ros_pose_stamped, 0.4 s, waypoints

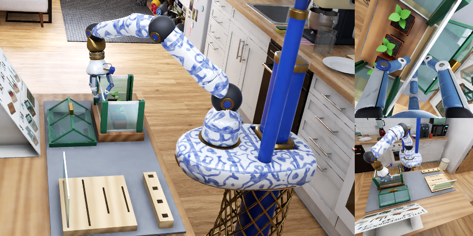R 480 -280 1011, -8 21 -97, 100 2 -8, 18, tips 0 -17 147, 14 9 147, -15 9 147. Base. Camera 709 1489 1873, -27 -85 -46, -96 24 12
pose: {position: {x: 0.4803, y: -0.2795, z: 1.0108}, orientation: {x: -0.698, y: -0.707, z: -0.046, w: 0.105}}
gripper: {position: 0.0184}
thumb: {thumb_x: 0.0000, thumb_y: -0.0172, thumb_z: 0.1465}
index: {index_x: 0.0145, index_y: 0.0089, index_z: 0.1468}
middle: {middle_x: -0.0149, middle_y: 0.0089, middle_z: 0.1468}
base: {forward: 0.0000, left: 0.0000, turn_left: 0.000}

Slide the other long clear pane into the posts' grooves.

pose: {position: {x: 0.4817, y: -0.2752, z: 1.0873}, orientation: {x: -0.698, y: -0.706, z: -0.046, w: 0.105}}
gripper: {position: 0.0225}
thumb: {thumb_x: 0.0000, thumb_y: -0.0192, thumb_z: 0.1465}
index: {index_x: 0.0165, index_y: 0.0099, index_z: 0.1468}
middle: {middle_x: -0.0169, middle_y: 0.0099, middle_z: 0.1468}
base: {forward: 0.0000, left: 0.0001, turn_left: 0.000}
